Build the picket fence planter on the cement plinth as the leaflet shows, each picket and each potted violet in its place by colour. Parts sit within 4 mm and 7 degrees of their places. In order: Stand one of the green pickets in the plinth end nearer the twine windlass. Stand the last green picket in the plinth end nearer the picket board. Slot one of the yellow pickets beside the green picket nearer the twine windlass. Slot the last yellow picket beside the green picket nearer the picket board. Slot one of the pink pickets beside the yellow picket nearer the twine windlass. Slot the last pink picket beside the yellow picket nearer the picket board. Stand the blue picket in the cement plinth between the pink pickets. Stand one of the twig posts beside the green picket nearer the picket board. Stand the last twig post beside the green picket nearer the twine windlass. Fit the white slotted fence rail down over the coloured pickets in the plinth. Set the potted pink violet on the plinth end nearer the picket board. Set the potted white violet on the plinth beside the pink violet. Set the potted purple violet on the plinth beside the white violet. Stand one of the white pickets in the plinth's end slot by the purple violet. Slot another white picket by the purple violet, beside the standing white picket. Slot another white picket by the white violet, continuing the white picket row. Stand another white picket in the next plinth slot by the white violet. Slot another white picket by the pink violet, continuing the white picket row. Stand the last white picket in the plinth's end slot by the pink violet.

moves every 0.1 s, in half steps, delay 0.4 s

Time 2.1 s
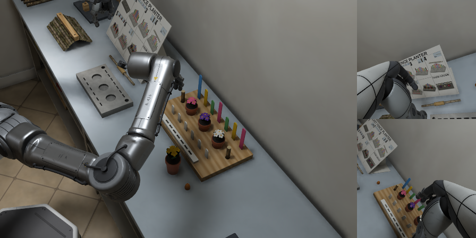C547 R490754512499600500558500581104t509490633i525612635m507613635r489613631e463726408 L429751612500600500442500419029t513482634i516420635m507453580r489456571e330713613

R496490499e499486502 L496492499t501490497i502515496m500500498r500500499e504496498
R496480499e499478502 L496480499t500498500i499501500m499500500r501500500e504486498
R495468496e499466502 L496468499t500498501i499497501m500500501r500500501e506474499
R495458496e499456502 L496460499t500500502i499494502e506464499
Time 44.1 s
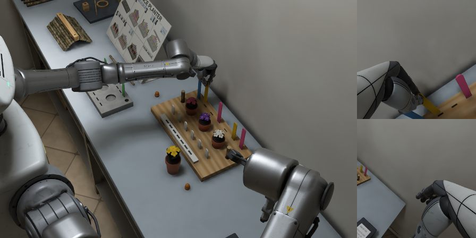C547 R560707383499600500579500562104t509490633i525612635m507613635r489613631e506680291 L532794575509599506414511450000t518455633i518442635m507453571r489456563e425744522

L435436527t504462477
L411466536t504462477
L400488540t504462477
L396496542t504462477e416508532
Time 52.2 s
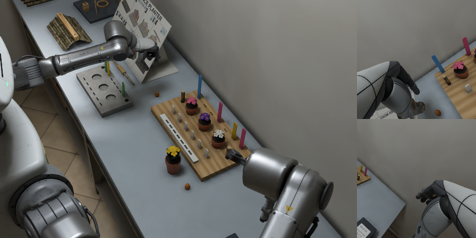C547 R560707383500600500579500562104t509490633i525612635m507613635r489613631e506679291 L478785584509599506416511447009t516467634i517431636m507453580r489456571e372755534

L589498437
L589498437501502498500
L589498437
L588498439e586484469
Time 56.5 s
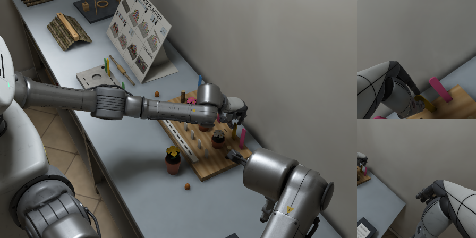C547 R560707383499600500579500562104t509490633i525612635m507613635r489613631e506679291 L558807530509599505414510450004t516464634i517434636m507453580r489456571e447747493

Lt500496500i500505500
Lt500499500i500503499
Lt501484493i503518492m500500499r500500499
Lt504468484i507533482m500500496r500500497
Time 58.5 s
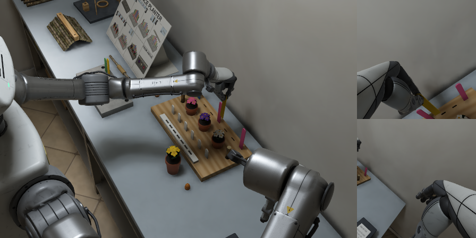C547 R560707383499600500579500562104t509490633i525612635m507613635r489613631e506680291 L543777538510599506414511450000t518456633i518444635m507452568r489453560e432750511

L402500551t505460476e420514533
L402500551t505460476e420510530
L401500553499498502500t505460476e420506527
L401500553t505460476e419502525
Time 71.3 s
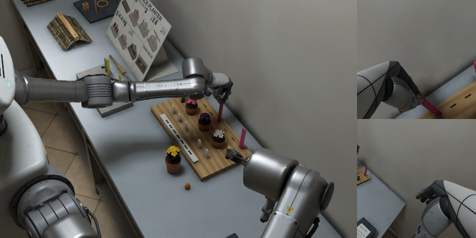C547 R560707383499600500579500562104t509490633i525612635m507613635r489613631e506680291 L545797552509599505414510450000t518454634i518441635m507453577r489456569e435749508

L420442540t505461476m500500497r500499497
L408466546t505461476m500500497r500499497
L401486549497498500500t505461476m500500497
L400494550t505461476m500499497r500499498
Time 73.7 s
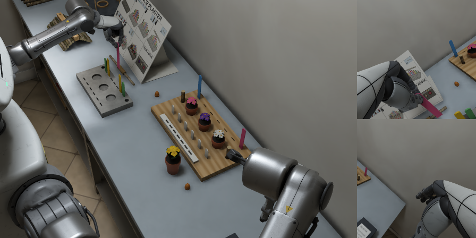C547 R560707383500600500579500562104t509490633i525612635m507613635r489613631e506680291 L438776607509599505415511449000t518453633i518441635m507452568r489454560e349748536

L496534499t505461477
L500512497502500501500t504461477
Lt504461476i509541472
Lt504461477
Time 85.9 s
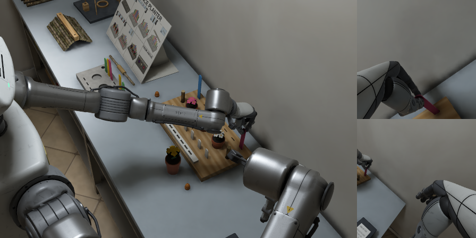C547 R560707383499600500579500562104t509490633i525612635m507613635r489613631e506679291 L565802519509599505414510450000t517459634i517440635m507453580r489456571e451743489

Lt506457475i508539473
L496494499t506459476m500500497r500500497
L494480498t505459476m500500497r500500497
L493462500t506460476m500500497r500500497
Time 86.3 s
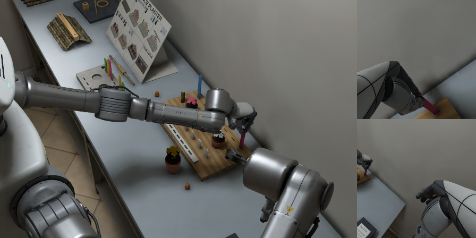C547 R560707383499600500579500562104t509490633i525612635m507613635r489613631e506679291 L565802519509599505414510450000t517458634i518444636m507453580r489456570e451743489

L492450501t506460476m500500497r500499497
L492438501t506460476m500500497r500499497
L484420508t506461477m500500497r500499497
L472404514t506461477m500500497r500499497
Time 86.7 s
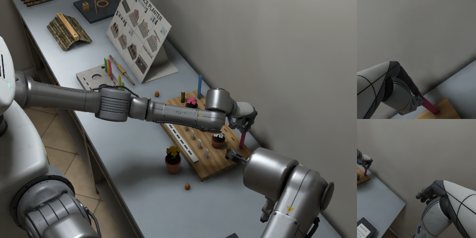C547 R560707383499600500579500562104t509490633i525612635m507613635r489613631e506679291 L565801518509599505414510450000t518456633i518444635m507453575r489456566e451743489

L452406527t506461477m500499497
L434418538t506461477r500499499
L417440551t506461477i509539473m500499498e445510564
L409464559499498502500t506461477e435516564
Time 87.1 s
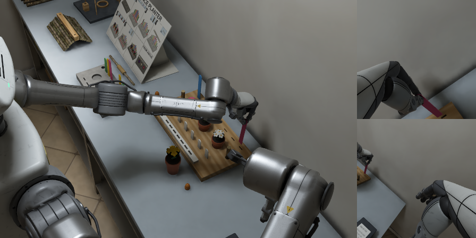C547 R560707383499600500579500562104t509490633i525612635m507613635r489613631e506679291 L564788519509599505414511450000t518456633i518444635m507453571r489455562e448743496

L403482560t506460477
L402494561t506460477
L402498561t506460477
L402500561t505461477
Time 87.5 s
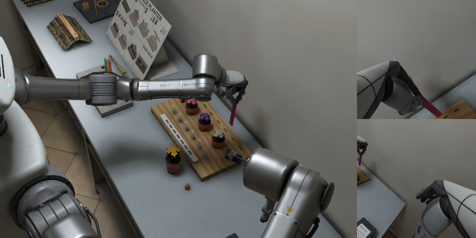C547 R560707383499600500579500562104t509490633i525612635m507613635r489613631e506679291 L551771527510599506414511450000t518456633i518444635m507452568r489454560e438745509

L399500562t505461477
L399500562t505461477
L401500563t505461477e415504537
L401500563t505461477e415500534
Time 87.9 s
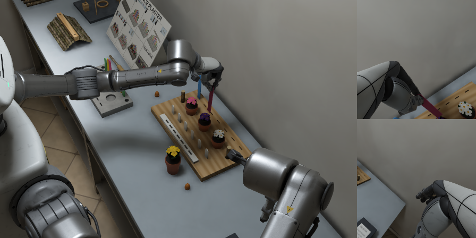C547 R560707383499600500579500562104t509490633i525612635m507613635r489613631e506680291 L531768540510599506414511450000t518456633i518444635m507452568r489454560e421752520

L402500561500498500500t505461477e414500528
L400500560t505461477e415498524
L400500560t505461477
L402500561t505461477
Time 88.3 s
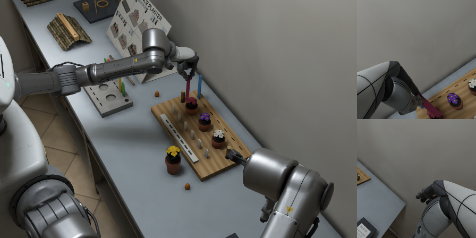C547 R560707383499600500579500562104t509490633i525612635m507613635r489613631e506680291 L510768553509599506414511450000t518456633i518444635m507452568r489454560e402755528

L402498561t505461477
L402498561t505461477
L402500561t505461477
L402500561t505461477
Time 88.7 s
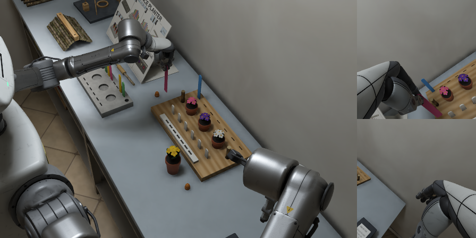C547 R560707383499600500579500562104t509490633i525612635m507613635r489613631e506680291 L489769566510599506415511449000t518456633i518444635m507452568r489454560e382755533

L401498559t505461477
L401500559t505461477
L404504558t505461477
L409510555t505461477
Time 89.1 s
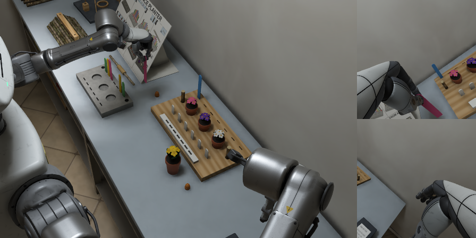C547 R560707383499600500579500562104t509490633i525612635m507613635r489613631e506680291 L468769579510599506415511449000t518456633i518444635m507452568r489454560e364752536

L431538543500498500500t505461477
L455570527t505461477
L479592512t505461477
L493596502t505461477
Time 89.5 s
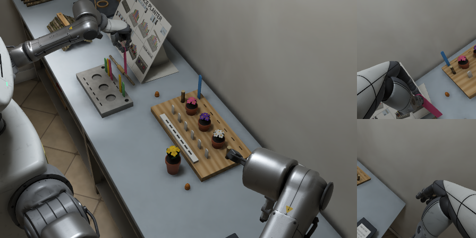C547 R560707383499600500579500562104t509490633i525612635m507613635r489613631e506680291 L447769592510599506415511449000t518456633i518444635m507452568r489454560e347747536

L498578499t505461477
L498554496t505461477
L498526496t505461477
Lt505461477
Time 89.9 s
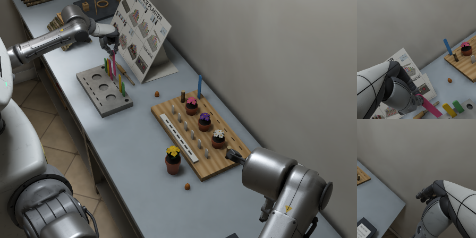C547 R560707383500600500579500562104t509490633i525612635m507613635r489613631e506679291 L437782599510599505415511448000t518456633i518444635m507452567r489454560e341750532

L498498499t505461477
Lt505461477i509540473
Lt505461477
Lt505461477
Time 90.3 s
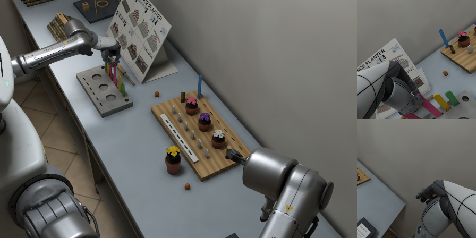C547 R560707383500600500579500562104t509490633i525612635m507613635r489613631e506679291 L437795599509599505415511448000t518456633i518444635m507452567r489454560e342755529

L501498498t505461477
Lt505461477
L501498498t505461477
Lt505461477
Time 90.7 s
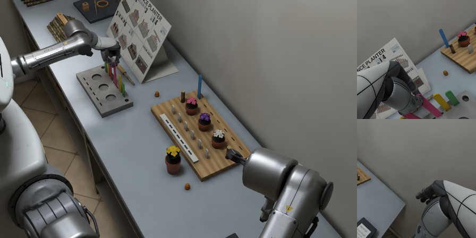C547 R560707383500600500579500562104t509490633i525612635m507613635r489613631e506679291 L437795599509599506415511448000t518456633i518444635m507452567r489454560e343755529

Lt505461477
Lt505461477
L496500499t505461477
L494504498501500496500t505461477
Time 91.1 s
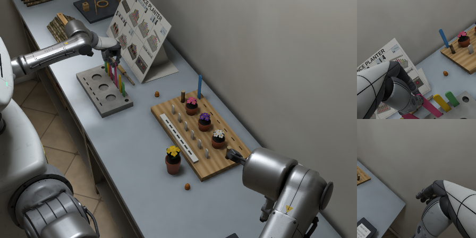C547 R560707383500600500579500562104t509490633i525612635m507613635r489613631e506679291 L438795599509599506415511448000t518456633i518444635m507452567r489454560e343755529

L494508498503500492500t505461477
L496510499502500494500t505461477
L498510499t505461477
L498510499t505461477
L498510499t505461477
L498510499t505461477
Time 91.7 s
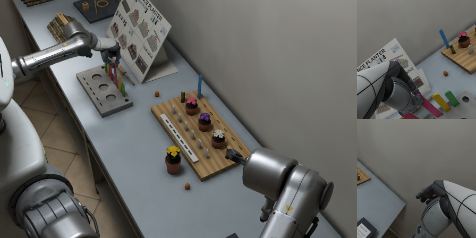C547 R560707383500600500579500562104t509490633i525612635m507613635r489613631e506679291 L437796599512599507415514448000t518456633i518444635m507452567r489454560e342756528

L500508500499500502500t505461477
L502508501498500503500t505461477
L503508502498500506500t505461477
L505508504498500506500t505461477
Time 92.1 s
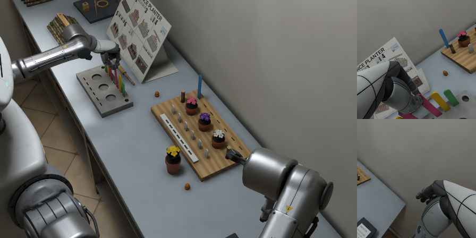C547 R560707383499600500579500562104t509490633i525612635m507613635r489613631e506679291 L437799599513599507416515448000t518456633i518444635m507452567r489454560e342758527

L505506504498500503500t505461477i509540472
L501504498498500503500t505461477
Lt505461477
L498498499t505461477
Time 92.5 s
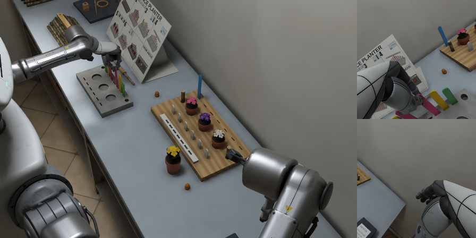C547 R560707383500600500579500562104t509490633i525612635m507613635r489613631e506679291 L438801599510599505415512448000t518456633i518444635m507452567r489454560e344758527

Lt505461477
Lt504468484i507534480
Lt501487495i502514494
L498500499t500500499i500499500
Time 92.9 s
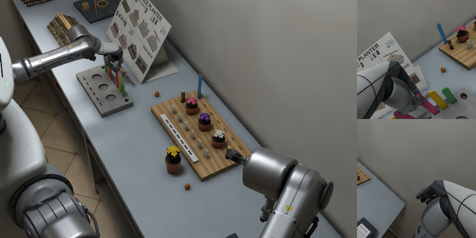C547 R560707383500600500579500562104t509490633i525612635m507613635r489613631e506679291 L438802600508600504415509448000t518456633i518444635m507452567r489454560e346757528

Lt500500499
Lt500501500
Li500500499
L497498500t500502500i500498500
L497484500t499505500i499493500m500500502r500501503
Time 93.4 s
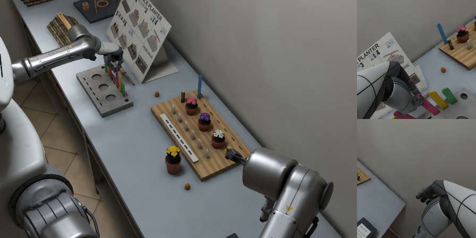C547 R560707383500600500579500562104t509490633i525612635m507613635r489613631e506679291 L438802600508600504415509448000t517457633i518442635m507452567r489454560e346757528

L498466499t499508500i499490500m500503505r500501506
L500450497t499506501i499493500m500501507r500501506
L502442497m500500504r500501506
L519432494m500500502r500502505
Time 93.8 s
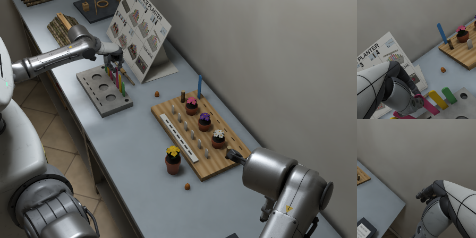C547 R560707383500600500579500562104t509490633i525612635m507613635r489613631e506679291 L438803600508600504415509448000t517459633i518441635m507452567r489454560e346757528

L542424494m500500502
L571440488m500500502
L595468483m500500502r500500501
L606488482501500498500m500500502
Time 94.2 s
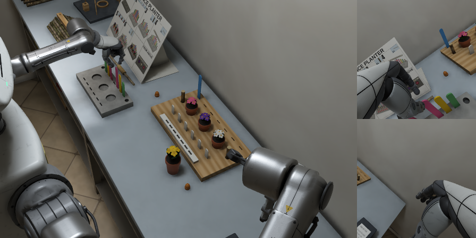C547 R560707383500600500579500562104t509490633i525612635m507613635r489613631e506679291 L439793600508600504415509448008t516467634i517432635m507453574r489455567e345754531

L609494481m500500502
L609496481501502498500m500500502
L607498480m500500503
L607498480
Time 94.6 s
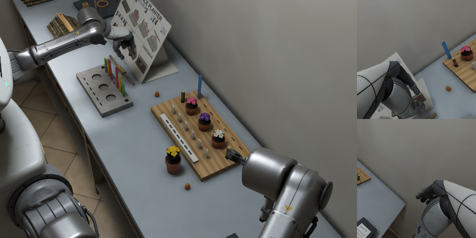C547 R560707383500600500579500562104t509490633i525612635m507613635r489613631e506679291 L453782598508600504415508448008t516467634i517432635m507454576r489457571e356751535

L607498480m500499502
L606498482503502500500
L606500482
L608498483
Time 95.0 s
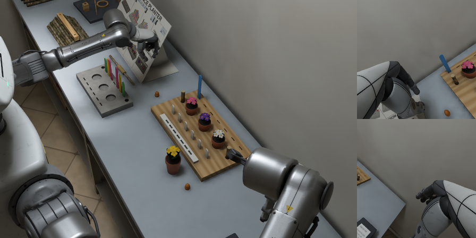C547 R560707383500600500579500562104t509490633i525612635m507613635r489613631e506680291 L477781594508600504415509449008t516467634i517432635m507454579r489457571e377752536

L606500482502500497500
L598508483
L582520487
L552530491
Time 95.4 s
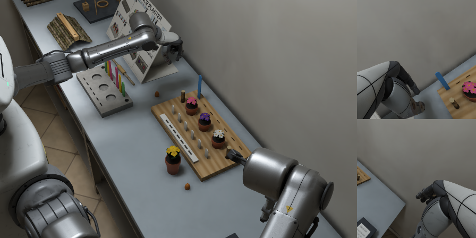C547 R560707383500600500579500562104t509490633i525612635m507613635r489613631e506680291 L501781590508600504414509450008t516467634i517432635m507453580r489457571e399748534

L521536496
L500528500
hold
hold
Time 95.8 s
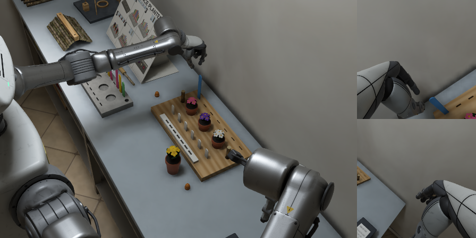C547 R560707383500600500579500562104t509490633i525612635m507613635r489613631e506680291 L523783587508600504414509450008t516467634i517432635m507453581r489457571e421741528

hold
hold
hold
hold
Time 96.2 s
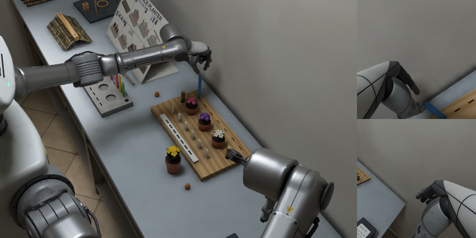C547 R560707383500600500579500562104t509490633i525612635m507613635r489613631e506680291 L526789586509599505414510450008t516467634i517432635m507453581r489457571e425741525

L493500500
hold
hold
hold
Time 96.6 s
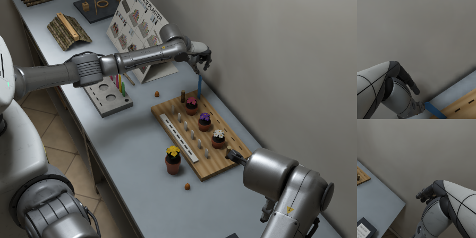C547 R560707383499600500579500562104t509490633i525612635m507613635r489613631e506680291 L526789586509599505414510450008t516467634i517432635m507453581r489457571e425741525

L497518498
L497538498
L497542498
L497532498
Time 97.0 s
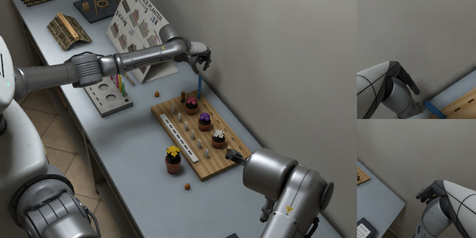C547 R560707383500600500579500562104t509490633i525612635m507613635r489613631e506680291 L526789586509599505414510450008t516467634i517432635m507453581r489457571e424741525

L496518499
hold
hold
hold
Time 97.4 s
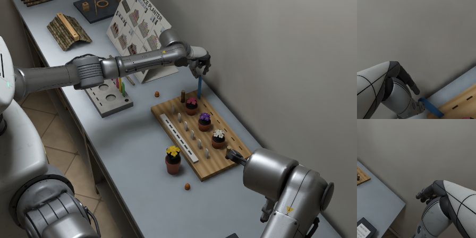C547 R560707383499600500579500562104t509490633i525612635m507613635r489613631e506680291 L526795586509599505414510450008t516467634i517432635m507453581r489457571e426742523

hold
Lt501497500i500502500
Lt501495500i500503500
Li500503500
Lt501496500i500504500
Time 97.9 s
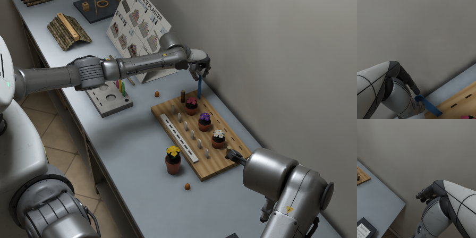C547 R560707383500600500579500562104t509490633i525612635m507613635r489613631e506680291 L526798586509599505414510450008t516467634i517432635m507453581r489457571e427742522

Lt501496500i500504500
Li500504500
Lt501496500i501504500
Lt501496500i501504500
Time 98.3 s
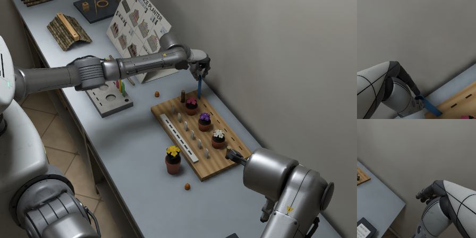C547 R560707383499600500579500562104t509490633i525612635m507613635r489613631e506680291 L526798586509599505414510450002t516462634i517435635m507453581r489457571e427742522

Li500504500
Lt501494498i501507498m500500499
Lt502477490i504523489m500500497r500500497
Lt505463479i508536478m500500496
